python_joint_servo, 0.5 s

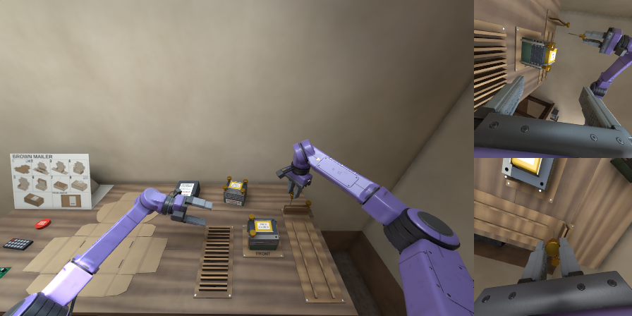R joints 81 50 106 76 41 120 -127, 593 -337 1048, 1 -1 -100, 93 36 0, 24. L joints 53 33 126 75 100 85 -13, 552 40 1037, -16 -93 -34, -6 -34 94, 94. Torso joints 829. Base. Camera 138 -15 1565, 82 -13 -56, -16 -99 0
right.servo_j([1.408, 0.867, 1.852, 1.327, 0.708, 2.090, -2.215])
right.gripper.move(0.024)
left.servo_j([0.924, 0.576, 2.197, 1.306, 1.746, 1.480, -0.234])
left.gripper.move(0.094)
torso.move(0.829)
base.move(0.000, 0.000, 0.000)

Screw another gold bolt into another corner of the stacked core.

right.servo_j([1.399, 0.838, 1.831, 1.584, 0.739, 2.104, -2.344])
right.gripper.move(0.000)
left.servo_j([0.925, 0.577, 2.197, 1.308, 1.745, 1.479, -0.231])
